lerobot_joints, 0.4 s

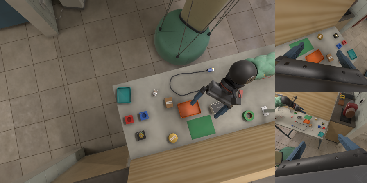R joints 35 44 -13 119 89 -83 137, 712 -238 497, 28 74 -61, 95 -13 27, 110. L joints -4 42 -10 127 12 -67 -130, 667 375 191, 76 6 -65, 21 -96 16, 110. Torso joints 929. Camera 875 174 974, -10 -9 -99, -65 76 0
{"right_j1.pos": 34.5, "right_j2.pos": 43.8, "right_j3.pos": -13.1, "right_j4.pos": 118.7, "right_j5.pos": 88.6, "right_j6.pos": -83.4, "right_j7.pos": 137.3, "right_grip.pos": 100, "left_j1.pos": -4.0, "left_j2.pos": 41.8, "left_j3.pos": -10.3, "left_j4.pos": 126.9, "left_j5.pos": 12.5, "left_j6.pos": -66.9, "left_j7.pos": -129.8, "left_grip.pos": 100, "t1.pos": 928.8}

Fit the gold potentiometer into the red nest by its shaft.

{"right_j1.pos": 34.4, "right_j2.pos": 43.9, "right_j3.pos": -13.0, "right_j4.pos": 118.9, "right_j5.pos": 88.7, "right_j6.pos": -83.4, "right_j7.pos": 137.4, "right_grip.pos": 100, "left_j1.pos": 8.1, "left_j2.pos": 27.0, "left_j3.pos": -19.8, "left_j4.pos": 117.8, "left_j5.pos": -11.2, "left_j6.pos": -80.0, "left_j7.pos": -123.1, "left_grip.pos": 85, "t1.pos": 929.1}
